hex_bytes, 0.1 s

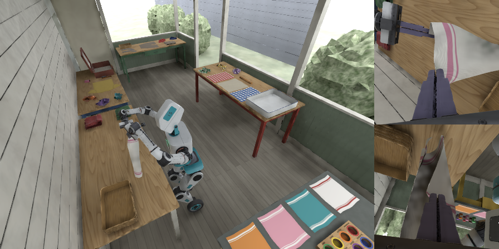R -583 1160 1237, 36 62 -70, 84 11 53, 2. L -517 993 1075, -46 76 46, 62 65 -45, 2. Base. Camera 1506, -3 64 77, 100 5 0

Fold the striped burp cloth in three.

8088057B881C846816FFF7FD81F8057E779A77CF69800800800
